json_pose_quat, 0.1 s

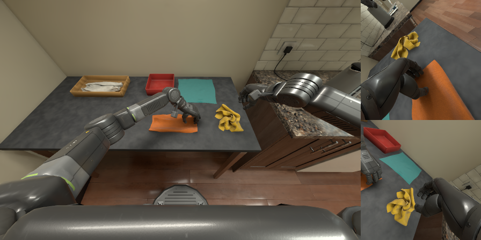R 456 -288 203, 14 2 -99, 98 13 14, 22, tips 15 29 124, 21 65 125, 4 65 125, -13 65 122, -28 67 109. L 491 -60 18, 0 1 -100, 0 100 1, 39, tips 15 -20 125, 21 -74 125, 4 -74 125, -13 -74 121, -28 -76 109. Base. Head 0 53. Camera 68 -2 593, 60 0 -80, 0 -100 0
{"right": {"position": [0.456, -0.288, 0.203], "rotation": [0.046, 0.658, 0.750, 0.053], "gripper": 0.022, "thumb": [0.015, 0.029, 0.124], "index": [0.021, 0.065, 0.125], "middle": [0.004, 0.065, 0.125], "ring": [-0.013, 0.065, 0.122], "little": [-0.028, 0.067, 0.109]}, "left": {"position": [0.491, -0.060, 0.018], "rotation": [0.001, 0.002, 1.000, 0.003], "gripper": 0.039, "thumb": [0.015, -0.020, 0.125], "index": [0.021, -0.074, 0.125], "middle": [0.004, -0.074, 0.125], "ring": [-0.013, -0.074, 0.121], "little": [-0.028, -0.076, 0.109]}, "base": [0.000, 0.000, 0.000], "head": [0.000, 0.918]}

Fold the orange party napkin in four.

{"right": {"position": [0.456, -0.289, 0.202], "index": [0.021, 0.066, 0.125]}, "left": {"position": [0.490, -0.060, 0.016], "thumb": [0.015, -0.020, 0.124], "middle": [0.005, -0.073, 0.126], "little": [-0.028, -0.076, 0.110]}}
